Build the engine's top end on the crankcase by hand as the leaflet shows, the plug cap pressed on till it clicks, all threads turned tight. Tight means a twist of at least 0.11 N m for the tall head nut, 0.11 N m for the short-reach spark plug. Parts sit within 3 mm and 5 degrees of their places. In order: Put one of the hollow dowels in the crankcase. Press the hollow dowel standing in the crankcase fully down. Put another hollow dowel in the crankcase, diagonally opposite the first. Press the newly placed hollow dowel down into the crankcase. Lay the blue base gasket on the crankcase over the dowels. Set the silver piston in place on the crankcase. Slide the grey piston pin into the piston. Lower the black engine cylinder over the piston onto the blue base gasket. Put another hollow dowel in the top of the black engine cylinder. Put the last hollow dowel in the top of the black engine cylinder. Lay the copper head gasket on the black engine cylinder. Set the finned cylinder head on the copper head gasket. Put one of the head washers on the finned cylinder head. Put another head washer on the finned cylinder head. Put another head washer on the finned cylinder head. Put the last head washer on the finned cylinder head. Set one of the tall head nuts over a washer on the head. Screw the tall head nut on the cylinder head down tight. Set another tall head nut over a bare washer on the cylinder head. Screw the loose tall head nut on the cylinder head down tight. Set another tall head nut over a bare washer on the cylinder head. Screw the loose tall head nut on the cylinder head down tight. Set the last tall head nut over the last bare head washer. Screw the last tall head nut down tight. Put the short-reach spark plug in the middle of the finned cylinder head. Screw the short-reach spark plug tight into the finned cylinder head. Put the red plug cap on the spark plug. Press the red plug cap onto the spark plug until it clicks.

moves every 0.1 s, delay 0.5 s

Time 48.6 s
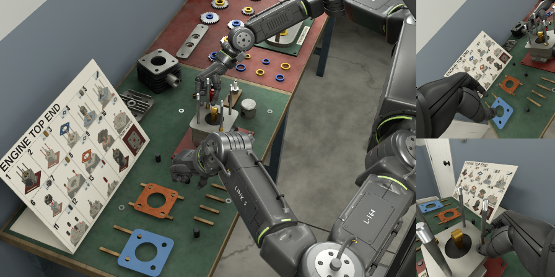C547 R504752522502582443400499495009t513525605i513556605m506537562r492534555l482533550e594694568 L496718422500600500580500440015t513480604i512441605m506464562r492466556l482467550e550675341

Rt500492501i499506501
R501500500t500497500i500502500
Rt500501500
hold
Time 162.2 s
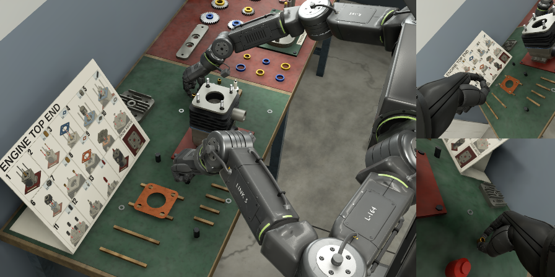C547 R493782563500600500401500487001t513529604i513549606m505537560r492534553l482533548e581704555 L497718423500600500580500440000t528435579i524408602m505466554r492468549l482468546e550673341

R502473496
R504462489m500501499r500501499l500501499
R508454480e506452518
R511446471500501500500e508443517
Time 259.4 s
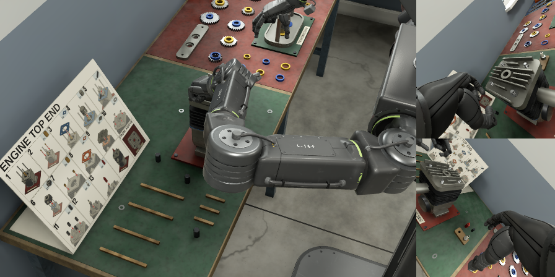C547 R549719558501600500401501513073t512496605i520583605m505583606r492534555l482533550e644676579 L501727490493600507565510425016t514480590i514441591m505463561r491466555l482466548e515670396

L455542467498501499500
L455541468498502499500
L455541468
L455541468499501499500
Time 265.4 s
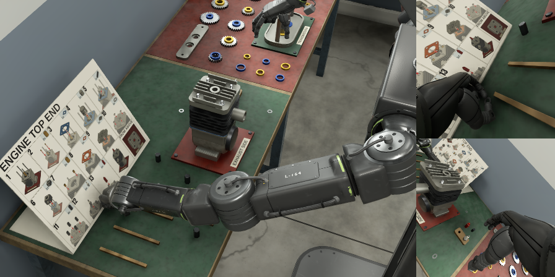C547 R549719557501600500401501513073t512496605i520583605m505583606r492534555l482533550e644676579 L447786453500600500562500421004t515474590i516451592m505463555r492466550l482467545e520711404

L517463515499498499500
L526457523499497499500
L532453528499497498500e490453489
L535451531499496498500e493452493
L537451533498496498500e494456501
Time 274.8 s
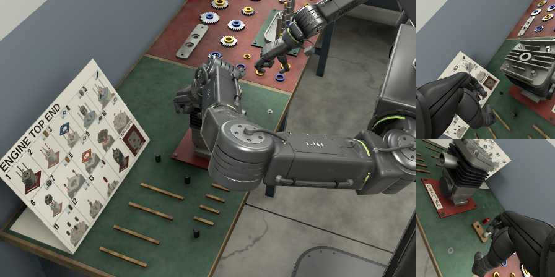C547 R551753552501600500400501498027t513509593i514560591m505537563r492534555l482533550e639682579 L496722475504600497576494435011t514477591i514444592m505463561r492467554l482467550e519660387

R501513498i499505501m500500501r500500501l500500501 L499489430501498501500
Rt500503500 L500496443501498501500
Ri500501500 L500506460
L500510478
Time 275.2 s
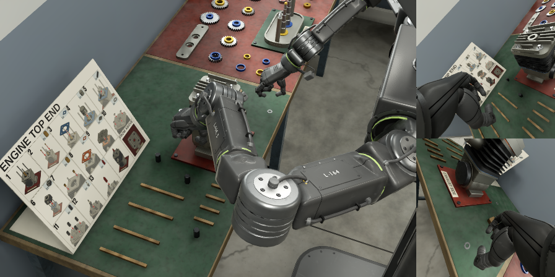C547 R552773548500600500401500489016t514518591i514556591m505537562r492534555l482533550e631688580 L495718451502600498578498437011t514477591i514444592m505464562r492466555l482467550e529664363

L500508490
hold
hold
hold
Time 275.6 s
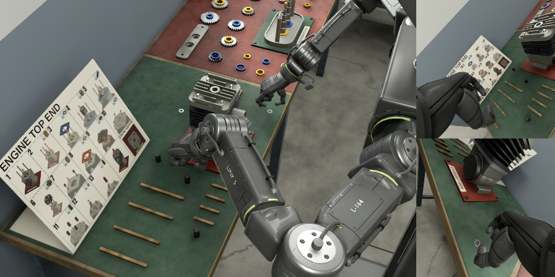C547 R553780547500600500401500486015t514519590i514559591m505537562r492534556l482533550e629691579 L495715429500600501579500439011t514477591i514444592m505464562r492466555l482467550e544673345

hold
hold
L501500500
L501500501
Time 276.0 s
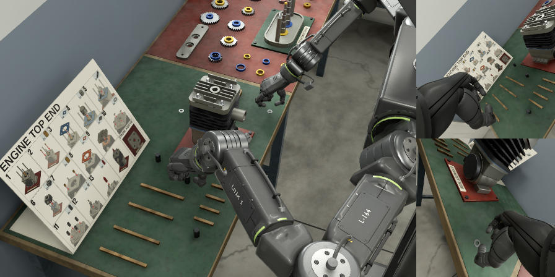C547 R553780547500600500401500486015t514520591i514559591m505537562r492534556l482533551e629691579 L495717423500600501579500439011t514477591i514444592m505464562r492466555l482467550e548676342

hold
hold
hold
hold
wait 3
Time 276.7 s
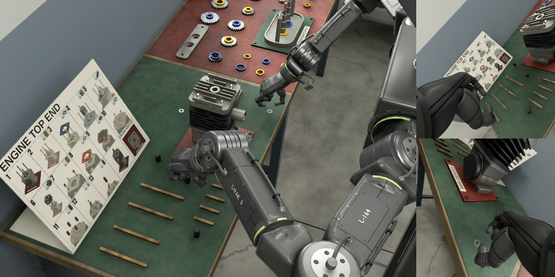C547 R553780547500600500401500486015t514520591i514559591m505537562r492534556l482533551e629691579 L495718423500600500579500439011t514477591i514444592m505464562r492466555l482467550e548676342

hold
R501507501
R501513501500500501500
R501518501
R501517500
R502512500
hold
R501502500
hold
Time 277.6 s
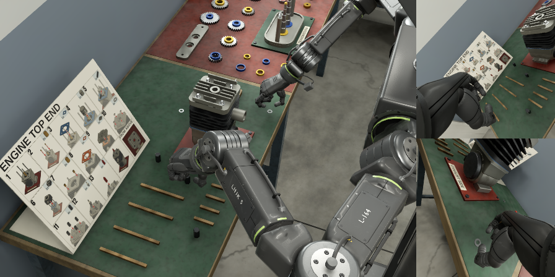C547 R553782547500600500401500486015t514520591i514559591m505537562r492534556l482533551e628692579 L495718423500600500579500439011t514477591i514444592m505464562r492466555l482467550e548676342

hold
Rt500503500i500497500
Rt501505500i501495500
hold
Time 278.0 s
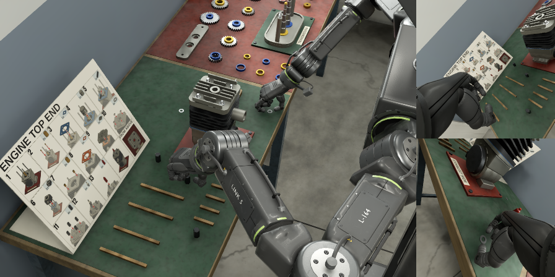C547 R553786547500600500401500486015t514520591i514559591m505537562r492534556l482533551e627695579 L495718424500600500579500439011t514477591i514444592m505464562r492466555l482467550e548676342

Ri500495500
Rt500502500i500495500
R501500499
Rt500502500i501495500
R501501500t500503500i501495500
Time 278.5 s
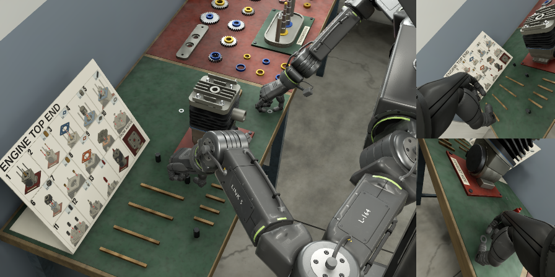C547 R553786547500600500401500486010t514523591i515555591m505537562r492534556l482533551e627695579 L495718423500600500579500439011t514477591i514444592m505464562r492466555l482467550e548676342

R501501500t500499500i500499500
Rt500501498i500498498m500500499r500500499l501500499
R501501500t500503498i500496498m500500497r500500497l501500498
hold
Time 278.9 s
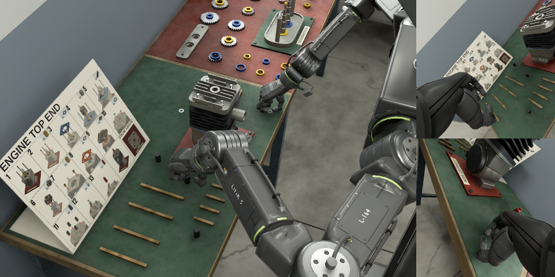C547 R553786547500600500401500486005t515526591i515550591m505537562r492534556l482533551e627695579 L495718423500600500579500439011t514477591i514444592m505464562r492466555l482467550e548676342

Rt501504499i501496499m500500497l501500498
Ri501495498m500500497r500500498l500500498
Rt500505498r500500498l500500498
Rm500500497r500500498l500500498
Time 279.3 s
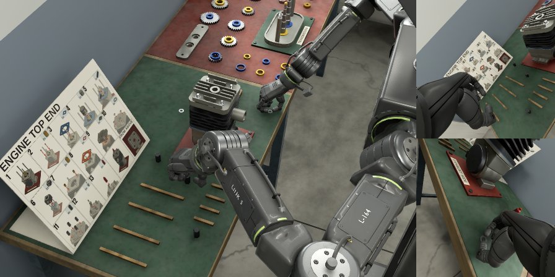C547 R553786547499600500401499486005t515526590i515549591m505537562r492534555l482533550e627695579 L495718423500600500579500439011t514477591i514444592m505464562r492466555l482467550e548676342

hold
R501495500m500500498r500500498l500501498
R501486499
R498475496
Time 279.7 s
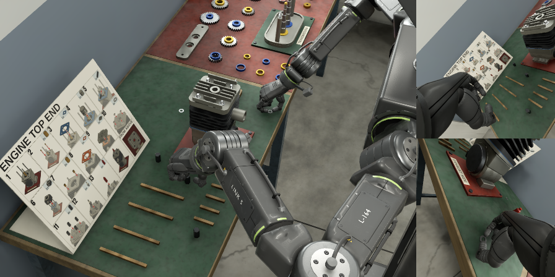C547 R553786547499600500401499486005t515526590i515549591m505537558r492534552l482533547e627695579 L495718423500600500579500439011t514477591i514444592m505464562r492466555l482467550e548676342

R492466492500501501500t500504498i500496498m500501499r500501499l500501499
R486457486500501502500t500503499i500497499m500501500l500501500
R480450481500502503500m500500501r500501500l500500501
R477445478m500499502r500501501
R476443477499502503500e486480501
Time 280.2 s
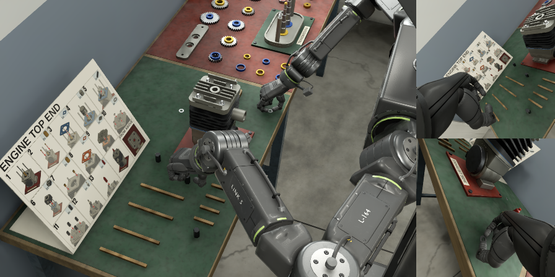C547 R553785547500600500401500486004t515526591i515549592m505537555r492533550l482534545e628695579 L495718424500600500579500439011t514477591i514444592m505464562r492466555l482467550e548676342

R475442477
R475442477499502503500
R475441477500501503500
R476442477500502503500
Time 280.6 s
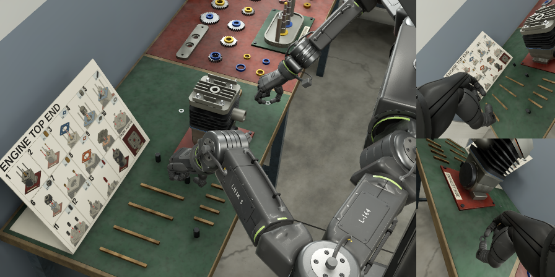C547 R549772544498600500401498488005t515526591i515549592m505537555r492534549l482534545e628690579 L495718424500600500579500439011t514477591i514444592m505464562r492466555l482467550e548676342

R474443475500502504500
R472446473
R468454470499502503500e462477490
R465465467499501503500e455479485
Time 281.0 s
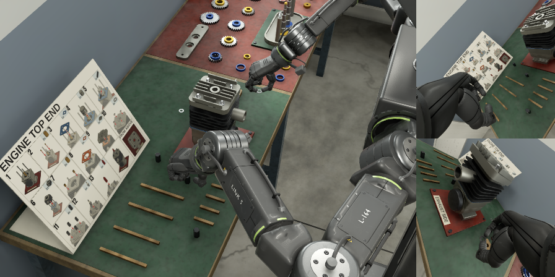C547 R540754536495600499401495490004t515526591i515549592m505536556r492535550l482534545e623684579 L495718423500600500579500439011t514477591i514444592m505464562r492466555l482467550e548676342

R468481470500501503500
R477497477500501502500
R488506487 L502499500
R496507495
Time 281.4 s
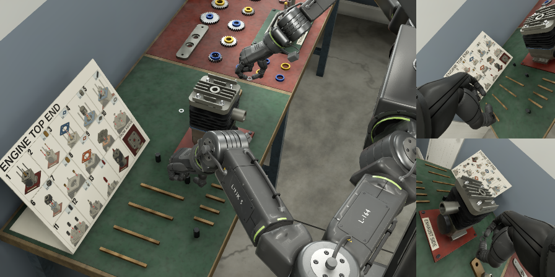C547 R531735528491600500401491492004t515526591i515549592m505536556r492535550l482534545e615677578 L495718423500600500579500439011t514477591i514444592m505464562r492466555l482467550e548676342

R500504499
hold
R501500500500500501500
hold
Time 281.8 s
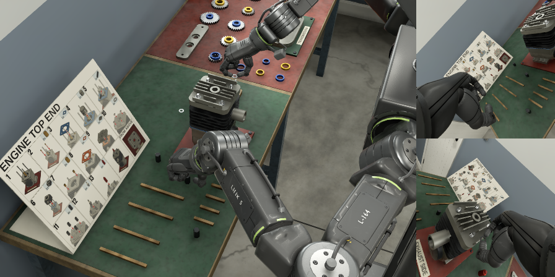C547 R521727519489599500401489493004t515526591i515549592m505536556r492535550l482534545e602672573 L495718423500600500579500439011t514477591i514444592m505464562r492466555l482467550e548676342

hold
hold
hold
hold
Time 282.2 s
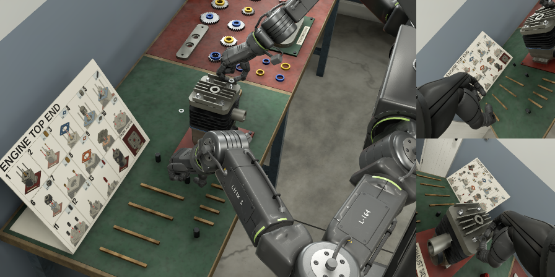C547 R519729517489599499401488494004t515526591i515549592m505536556r492535550l482534545e600673573 L495718423500600500579500439011t514477591i514444592m505464562r492466555l482467550e548676342

hold
hold
hold
R502500500i501496498m500500501r500500501
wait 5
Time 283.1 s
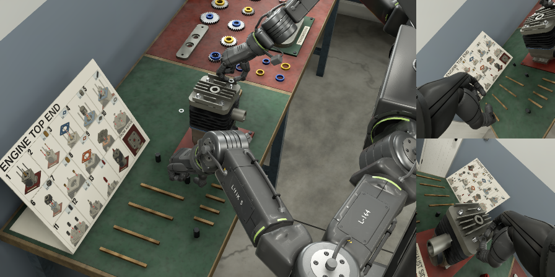C547 R519729517488599499401488494004t515526591i515549592m505536556r492535550l482534545e600673573 L495718423500600500579500439011t514477591i514444592m505464562r492466555l482467550e548676342

R501500498
R501500496
R501500494
R501501494
R501502495
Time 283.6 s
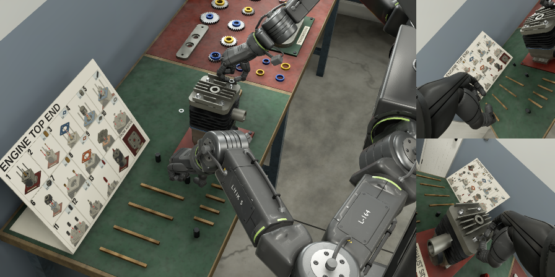C547 R519729517488599499401488494004t515526591i515549592m505536557r492535551l482534545e600673573 L495718423500600500579500439011t514477591i514444592m505464562r492466555l482467550e548676342

R502502497
R502503499
R501503500
R501503500
